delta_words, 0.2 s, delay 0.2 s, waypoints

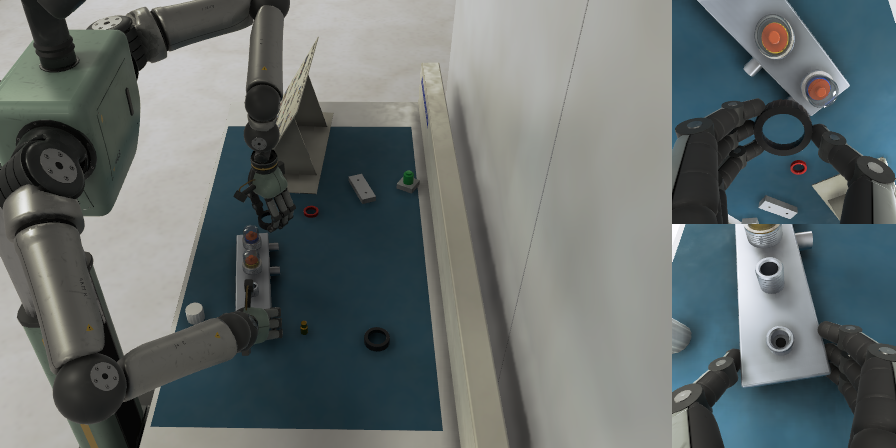R -198 1164 1004, 0 70 71, 100 -1 0, 76, tips 0 -49 145, 23 40 147, 0 45 147, -23 47 146. L -171 1058 1239, 0 100 1, -74 -1 67, 51, tips 0 34 145, 23 -27 146, 0 -35 147, -23 -26 146. Base. Camera 2095, -1 66 75, 100 1 0

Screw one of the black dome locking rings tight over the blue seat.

R left 1 cw 1 close 15t500505500i500499500m500495500r500494500 L left 44 down 13 away 25 ccw 10 close 15t500489498i500504499m500509499r500503499 B500500500
